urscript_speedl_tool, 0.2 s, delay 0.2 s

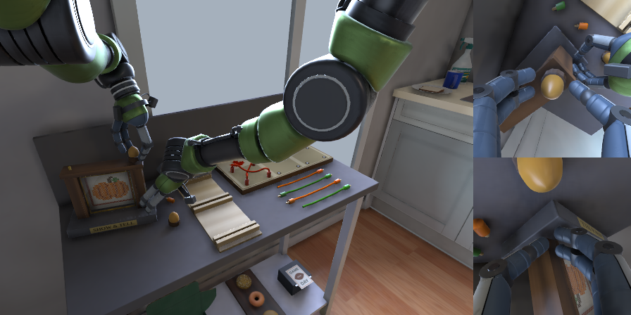R -232 472 592, -62 78 8, -34 -18 -92, 6, tips 0 -12 145, 12 11 146, -12 11 146. L -262 323 621, -14 99 8, 83 16 -53, 39, tips 0 29 145, 12 -27 147, -12 -28 146. Base. Camera 518, 0 48 88, 100 -1 0

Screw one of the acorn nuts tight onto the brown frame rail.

speedl(in_tool([0.000, 0.000, 0.000, 0.00, 0.00, 0.00]), a=5) # right
rq_move(235) # right
set_thumb([0.000, 0.000, 0.000]) # right
set_index([0.000, 0.000, 0.000]) # right
set_middle([0.000, 0.000, 0.000]) # right
speedl(in_tool([0.007, -0.001, 0.000, 0.00, -0.36, -2.20]), a=5) # left
rq_move(176) # left
set_thumb([0.000, 0.000, 0.000]) # left
set_index([0.000, 0.000, 0.000]) # left
set_middle([0.000, 0.000, 0.000]) # left
set_base([0.000, 0.000, 0.00])
